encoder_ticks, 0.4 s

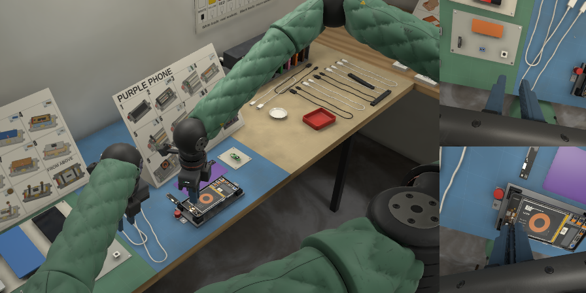R joints 100 1 -116 96 -83 64 55, 647 236 77, 0 -1 -100, 59 -81 1, 9. L joints 86 78 -95 123 77 -77 50, 634 450 141, 16 1 -99, 6 -100 0, 22. Torso joints 736. Base. Camera -92 758 994, 59 -49 -64, -64 -77 0
3181,2059,728,3138,1106,2773,2672,9,3022,2939,966,3445,2919,1174,2616,22,736,0,0,2048

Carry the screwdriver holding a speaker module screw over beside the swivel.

3171,2066,737,3140,1094,2777,2374,0,3022,2938,966,3445,2919,1174,2616,22,736,0,0,2048
